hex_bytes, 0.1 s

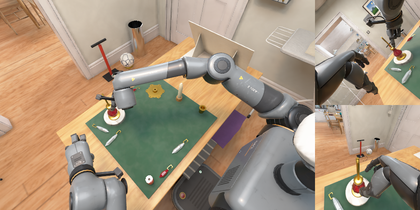R -237 611 403, -48 88 -6, 2 7 100, 33, tips 17 13 123, 27 80 125, 6 44 75, -13 40 67. L -284 546 154, -36 88 31, 41 45 -79, 72, tips 17 -2 126, 28 -90 125, 6 -91 125, -13 -40 67. Camera 762, -3 84 54, 100 3 0

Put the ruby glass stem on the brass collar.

7E48047C2800800800A838008008008008008008008008008008008008B886781C76B8079D95C08017E57FB7FB823800800829800800800800
